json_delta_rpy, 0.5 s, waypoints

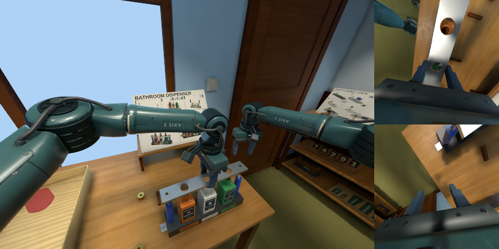R 553 -317 164, 0 -1 -100, 6 100 -1, 63. L 405 -111 194, -1 -1 -100, 96 29 -1, 44. Base. Camera 121 -10 546, 88 -9 -46, -11 -99 0

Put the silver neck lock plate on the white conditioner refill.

{"right": {"position": {"x": -0.7, "y": -0.2, "z": 1.1}}, "left": {"position": {"x": 1.8, "y": -2.2, "z": -20.0}, "rotation": {"roll": -0.1, "pitch": -0.2, "yaw": -0.1}, "grip": 0.31}}
